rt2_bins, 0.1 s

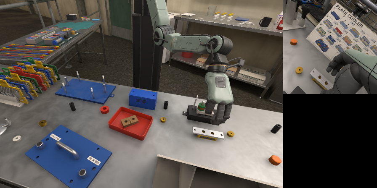R 619 399 105, -1 1 -100, 99 11 0, 52, tips 19 20 149, 31 92 150, 8 92 150, -13 49 80. Camera 1079 192 518, -77 -16 -62, -21 98 2

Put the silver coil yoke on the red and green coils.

0 136 127 118 127 129 120 139 128 128 128 128 128 128 128 128 128 128 128 128
